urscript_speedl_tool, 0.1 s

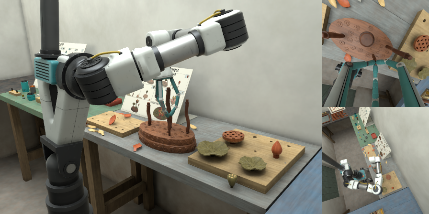R 15 390 1111, 12 99 -11, 64 -16 -75, 4, tips 0 -7 199, 7 5 200, -9 5 200. Base. Camera 543, -1 31 95, 100 4 0

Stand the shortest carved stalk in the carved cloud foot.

speedl(in_tool([0.002, -0.005, 0.012, 0.00, 0.00, 0.00]), a=5)
rq_move(255)
set_thumb([0.000, 0.000, 0.000])
set_index([0.000, 0.000, 0.000])
set_middle([0.000, 0.000, 0.000])
set_base([0.000, 0.000, 0.00])
